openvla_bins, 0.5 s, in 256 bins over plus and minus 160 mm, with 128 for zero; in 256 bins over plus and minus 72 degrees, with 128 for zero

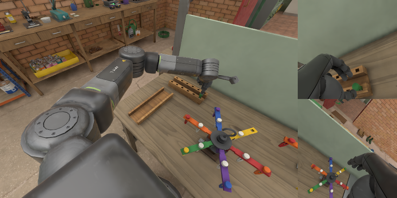R 495 38 59, 2 66 75, 71 -54 45, 96, tips 15 -12 123, 21 106 124, 4 106 125, -13 107 122, -28 104 102. L 307 -50 677, 2 66 75, -50 66 -56, 27, tips 15 -26 125, 24 -67 125, 6 -68 125, -10 -40 66, -21 -39 59. Base. Head 45 48. Camera 588, -2 -66 -75

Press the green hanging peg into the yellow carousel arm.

128 128 128 128 128 128 255 128 128 128 128 128 128 128 128 128 128 128 128 128 128 128 128 141 142 128 128 128 42 128 123 128 128 132 128 128 132 128 128 128 128 128 128 128 128 128 128 128 128
